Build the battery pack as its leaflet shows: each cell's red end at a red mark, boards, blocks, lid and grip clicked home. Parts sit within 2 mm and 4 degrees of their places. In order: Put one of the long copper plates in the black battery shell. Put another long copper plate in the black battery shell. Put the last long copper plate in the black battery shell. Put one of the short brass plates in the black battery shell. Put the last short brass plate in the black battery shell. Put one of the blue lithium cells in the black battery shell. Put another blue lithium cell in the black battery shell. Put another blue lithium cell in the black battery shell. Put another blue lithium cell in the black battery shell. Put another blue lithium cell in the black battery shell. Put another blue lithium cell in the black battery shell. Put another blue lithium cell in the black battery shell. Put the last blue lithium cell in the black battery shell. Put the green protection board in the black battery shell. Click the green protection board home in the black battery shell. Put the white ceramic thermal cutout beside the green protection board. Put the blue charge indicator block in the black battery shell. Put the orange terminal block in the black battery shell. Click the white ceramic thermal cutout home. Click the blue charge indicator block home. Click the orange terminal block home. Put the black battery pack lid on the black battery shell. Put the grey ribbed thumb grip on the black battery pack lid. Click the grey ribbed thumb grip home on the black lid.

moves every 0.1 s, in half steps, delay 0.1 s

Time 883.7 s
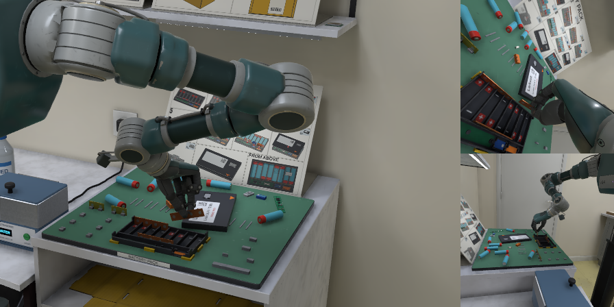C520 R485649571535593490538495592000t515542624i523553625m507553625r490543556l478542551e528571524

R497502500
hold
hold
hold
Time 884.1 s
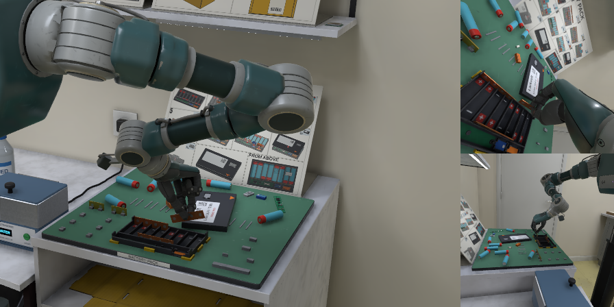C520 R485650571535593490538495592000t515542624i523553625m507553625r490543556l478542551e528572524

hold
R496506496503500500500
R493514493506500500500e497508500
R494516495e497506503
R497514500
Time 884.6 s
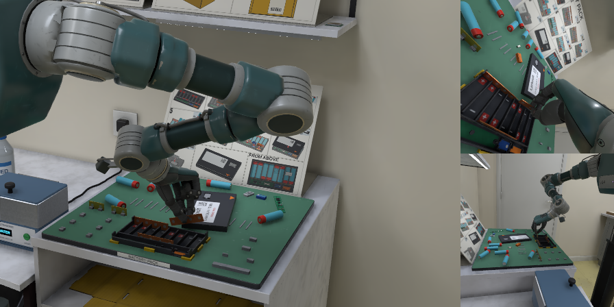C520 R485652570535593493538493592000t515542624i523553625m507553625r490543556l478542551e528573524

R499510504
R500504506
R499500507
R497500506501500501500
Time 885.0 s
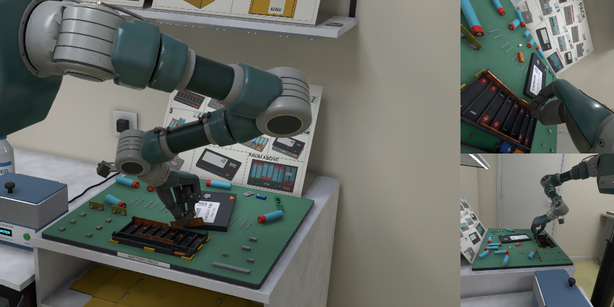C520 R485654571535593493538493592000t515542624i523553625m507553625r490543556l478542551e527574525

R497504503506498511500
R501508499511498521500
R505510494511498523500
R505510494510496525500
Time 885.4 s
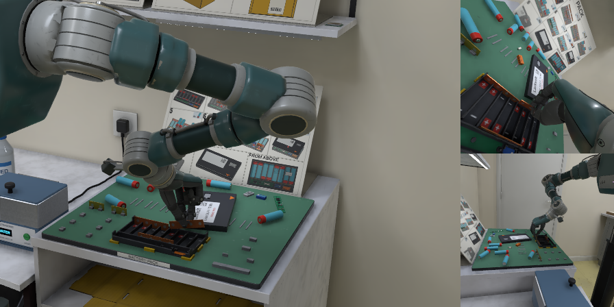C520 R485655572526597498538492592000t515542624i523553625m507553625r490543556l478542551e529573520

R505508497510494525500
R504508496510496522500
R504508496508496518500e507484466
R503506497506498514500
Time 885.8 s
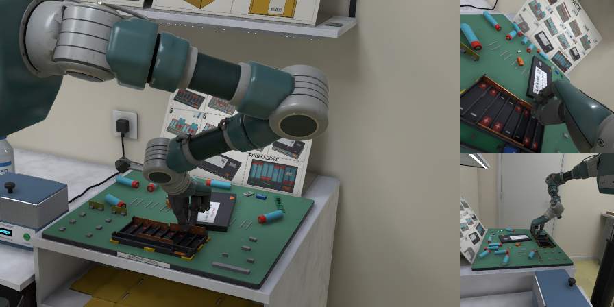C520 R486657572508600505537492593000t515542624i523553625m507553625r490543556l478542551e533569509

hold
hold
hold
Rt501508498i499496499m499496498
Rt500501500i500499500m500499500
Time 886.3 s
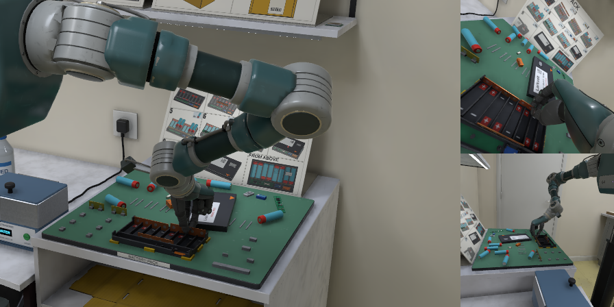C520 R486658572504600507536492593000t515542624i523553625m507553625r490543556l478542551e533567506

Rt500499500i500501500m500501500
Rt500498500i500501500m500502500
Rt500498499i500502499m500502499
Rt500497500i500503500m500503500
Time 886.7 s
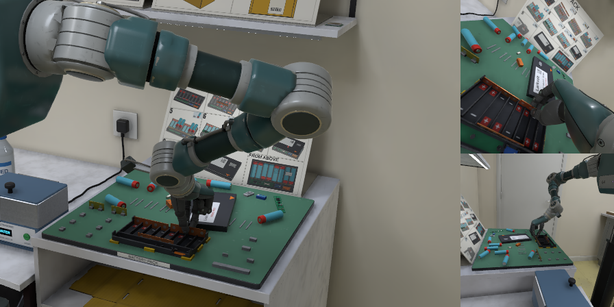C520 R486658572504600507536492593000t515541624i524555626m507555626r490543556l478542551e533567506

Rt500490500i500509500m500507500r500498504l501498502
Rt500488501i500507500r500499504l500499503
Rt500488501r500498507l501498506
Rt500490501l500500504
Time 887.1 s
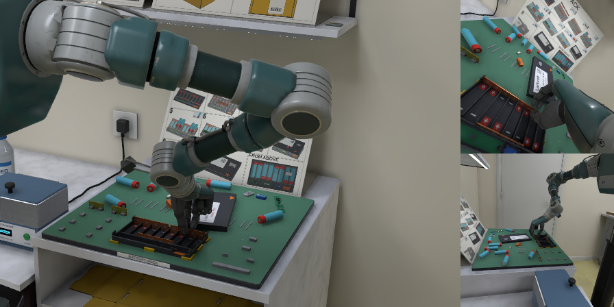C520 R486658572504600507536492593012t515535623i523562626m507561625r490541559l478541553e533567506

Rt500492501r500500504l500500502
R497500497t500493501r500500502l500500502
R497496497r500500502
R497490497
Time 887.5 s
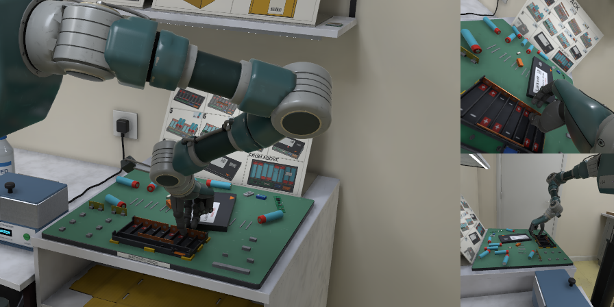C520 R486658572504600507536492593019t515529624i524563625m507563625r490541564l478540557e533567506

R497482500t500499501r500500501l500500501
R497476500t500504500
R488474505t500506500
R474472514499500501500l501499501
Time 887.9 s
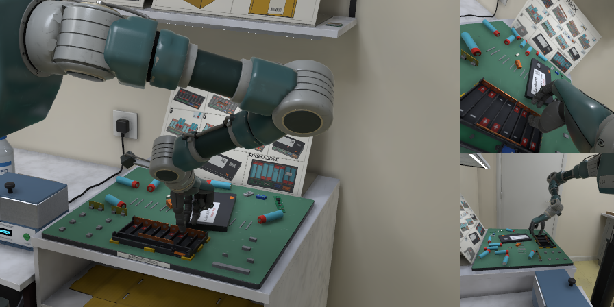C520 R486654571504600507536492593022t515526625i524563625m507563625r490541565l478540559e534566505

R451478531r500499501
R425488545496500502500e478524590
R407498556495500503500e465530614
R399500562495500503500e451538615
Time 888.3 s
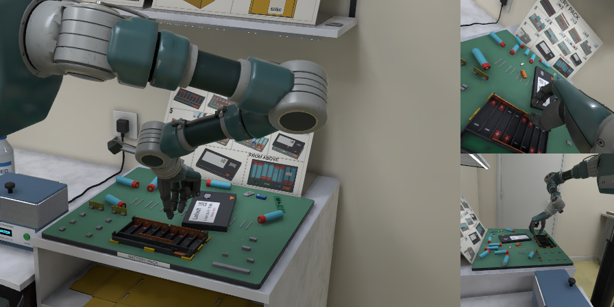C520 R476650577503600505537494593018t515530625i524563625m506563625r490540566l479539560e531568516

R401498559496500502500e446534605
R412498550496500502500e445526588
R430500539e452522565
R449508527497500500500e463518544
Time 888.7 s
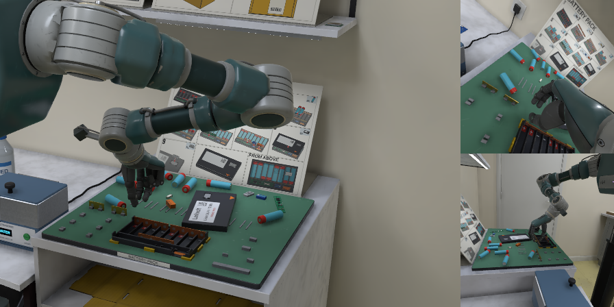C520 R456650590501600502537498593017t515531625i524563625m507563625r490540566l479539560e520576539

R467514516
R482516508
R492516503
R497512500
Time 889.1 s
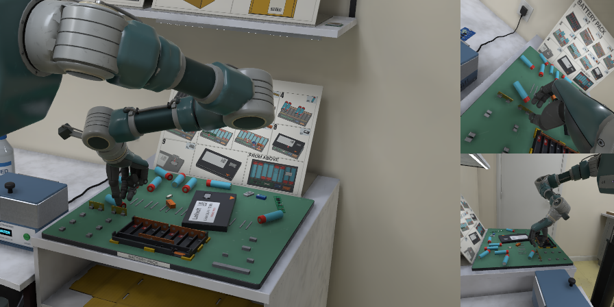C520 R448653595501600500537500593017t515531625i524563625m506563625r490540566l479539560e513579546

hold
hold
R497500500
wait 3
R498510496499500501500t500502500i500499500m500499500
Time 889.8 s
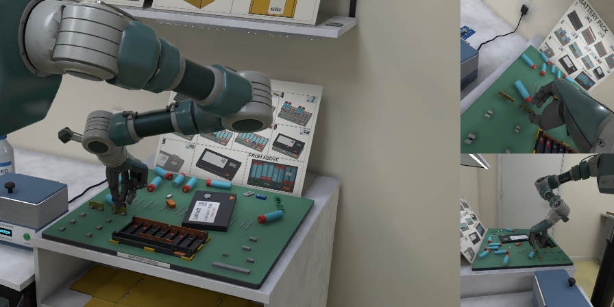C520 R448655595501600500537500593017t515531625i524563625m507563625r490540566l479539560e513580546

R500520494t500507498i500497499m500497499r500500499l500500499
R498520496t500503500i500498500m500498500l500501500
R497514497t500504499i500498500m500498500l500501500
R496508499t501508498i499496499m500496499r500501498l500500498
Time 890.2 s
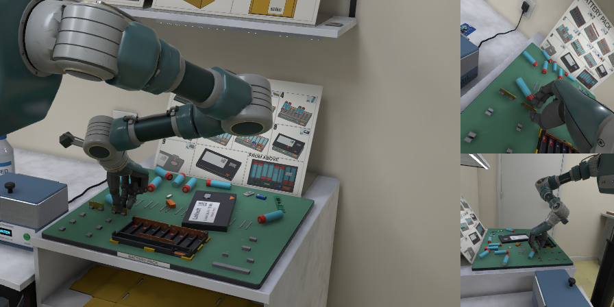C520 R448658594500600500537500593011t515535624i524561625m506561625r490540566l479539559e513582545

Rt500501500i500499500m500499500r500500501l500499500
Rt500505499i500498499m500497499r500500499l500500499
Rt499495502i501501501m500501501r500500501l500500501
hold
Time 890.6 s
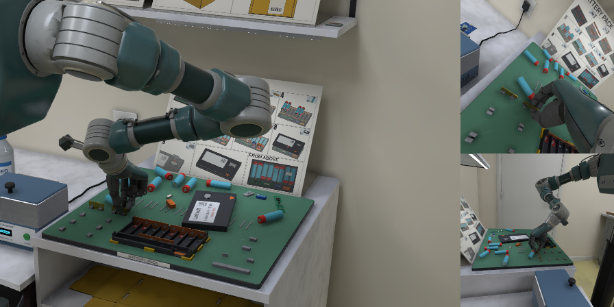C520 R448659594500600500537500593005t516538623i523559625m507558625r490540565l479539559e512583545

Rt500499501i500500501m500499501r500500501
R500500500t500505500i500495500m500495500
R499500501
R499498501t500505500i500494500m500499500
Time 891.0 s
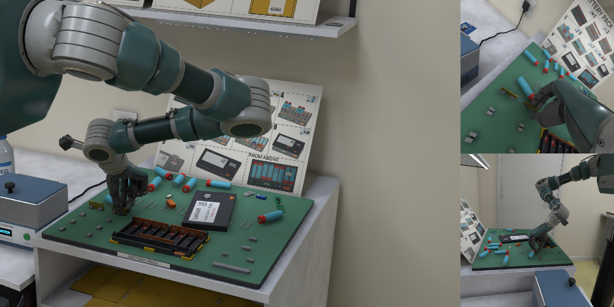C520 R448659595500600500537500593005t515538625i524558626m507557626r490540566l478539559e512583545

Ri500496500m500499500
Rt501506498i499497499m499496498r500500499
Rt501509496i499497497m499495497r500500497l501500498
Rt501512496i498495498m499493498
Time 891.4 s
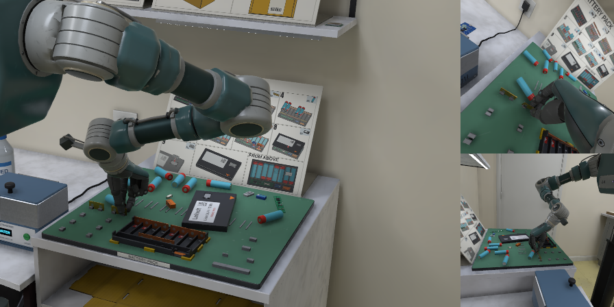C520 R448659595500600500537500593000t515541625i524554626m506555626r490540566l478539559e512582545

Rt501512496i499494498m500494498r500500497l501500497
R499498499t501513496i498493498m500493498r500500497
R499486499t501514495i498492497m500493497r500500497l500500498e506488503
R497470497t501515494m499492496r500500497l500500498e509480505
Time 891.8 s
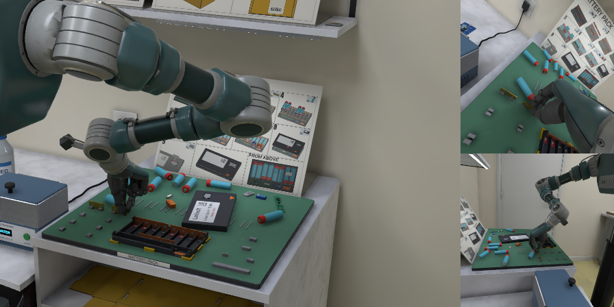C520 R448659595500600500537500593000t515542624i524554626m506554626r490540562l479539556e512582545

R499456489500498497500e511476502
R504450474498498490500t502517493i498491497m499492496r500501498l501501498e511476502
R511462446496496480500e506482503
R516476423494496471500
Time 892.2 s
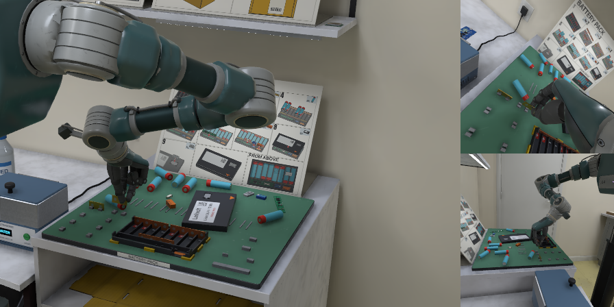C520 R449650592503600499536500593000t515542624i523554626m506553626r491540559l479539554e514578546

R518490414493494466500i499491496r499501498l500501498
R517500416493494466500
R515504430494496473500
R510508447495496479500r500501499l499501499e488514505
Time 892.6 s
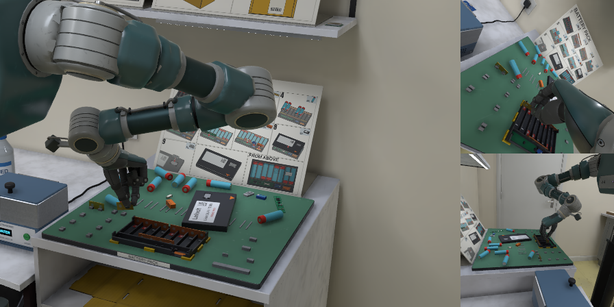C520 R454647575525597496532496595000t515542624i524553625m506553626r490541557l479541552e513579546

R505512467496498486500e489510506
R501514484498500493500
R498510493
R497506497
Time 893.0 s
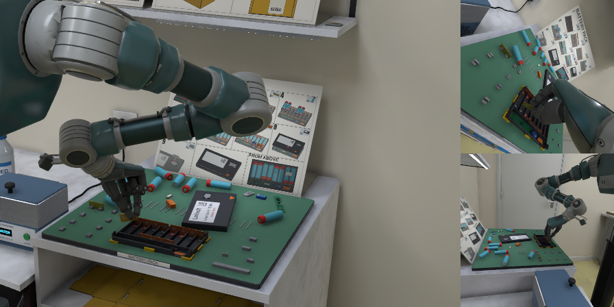C520 R457649567535593494530495595000t515542624i524553625m506553626r490542556l478542551e511582547

hold
hold
hold
hold
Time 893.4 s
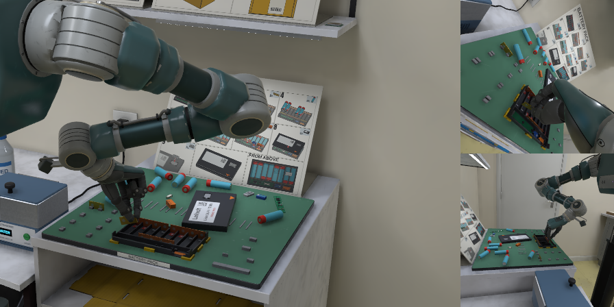C520 R457650567535593494530495595000t515542624i524553625m506553626r490542556l478542551e511583547

hold
R499508499503496500500
R500514497504492501500
R500516497
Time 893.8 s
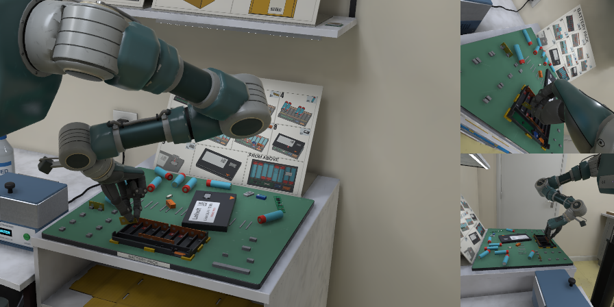C520 R457651567535593495529494596000t515542624i524553625m506553626r490542556l478542551e511583547

R497514497
R494510495
R494504492
R495502493
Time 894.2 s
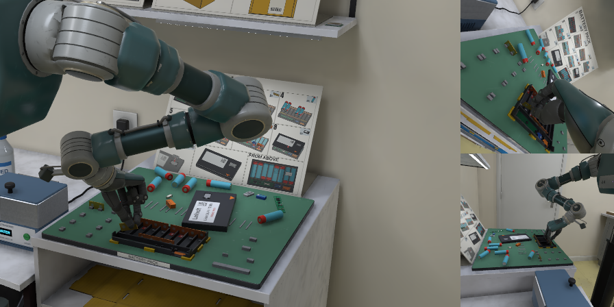C520 R457654566535594496527494596000t515542624i524553625m506553626r490542556l478542551e511584546

R495502493501500501500
R498502493505500510500
R503504494507502519500
R504508496507504525500
